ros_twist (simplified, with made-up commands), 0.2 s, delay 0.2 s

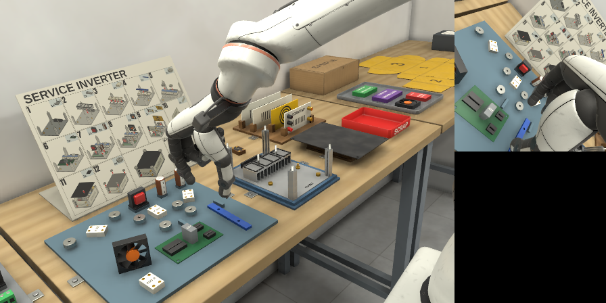R 528 90 115, 2 -14 -99, 100 1 2, 43, tips 21 21 177, 21 108 178, 9 62 106, -14 57 94, -30 56 84. Base. Camera 9 607 512, 60 -68 -42, -77 -63 -7

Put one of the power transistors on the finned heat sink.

twist: {linear: {x: -0.044, y: 0.244, z: -0.037}, angular: {x: -0.12, y: -0.01, z: 0.10}}
gripper: {position: 0.027}
thumb: {thumb_x: 0.005, thumb_y: 0.031, thumb_z: -0.005}
index: {index_x: 0.006, index_y: -0.066, index_z: -0.010}
middle: {middle_x: 0.000, middle_y: 0.000, middle_z: -0.015}
ring: {ring_x: 0.000, ring_y: 0.005, ring_z: -0.015}
little: {little_x: -0.002, little_y: 0.000, little_z: -0.010}
cmd_vel: {linear: {x: 0.000, y: 0.000}, angular: {z: 0.00}}
